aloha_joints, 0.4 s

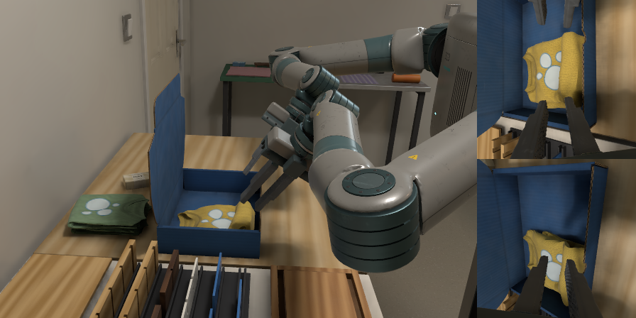R joints 77 27 -89 133 -138 91 18, 544 -21 116, 55 20 -81, -83 14 -53, 26. L joints 73 42 -84 139 43 -87 9, 543 112 115, 55 -20 -81, -83 -13 -53, 26. Torso joints 700. Base. Camera 540 980 557, 4 -93 -37, -100 -5 3
[1.272, 0.726, -1.462, 2.417, 0.747, -1.515, 0.157, 0.20, 1.346, 0.475, -1.550, 2.324, -2.402, 1.584, 0.317, 0.20, 0.700, 0.000, 0.000, 0.000]

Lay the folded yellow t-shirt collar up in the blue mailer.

[1.274, 0.722, -1.459, 2.392, 0.761, -1.500, 0.142, 0.16, 1.346, 0.479, -1.547, 2.300, -2.388, 1.559, 0.291, 0.16, 0.700, 0.000, 0.000, 0.000]
